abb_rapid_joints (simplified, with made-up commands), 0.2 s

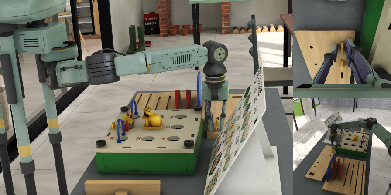R joints 54 102 -91 86 -78 90 121, 785 -103 37, 0 0 -100, -100 -1 0, 21. Torso joints 563. Base. Camera 876 -1640 611, -20 94 -29, 98 18 -7
MoveAbsJ [54.1,102.4,-91.4,86.3,-77.7,89.5,121.1], v10, fine, tool0;
g_MoveTo 20.8;
Set_torso [563.3];
Set_base [0.0,0.0,0.0];

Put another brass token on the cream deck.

MoveAbsJ [54.1,102.4,-91.3,86.2,-77.7,89.6,120.6], v10, fine, tool0;
g_MoveTo 0.0;
Set_base [0.1,0.0,0.0];
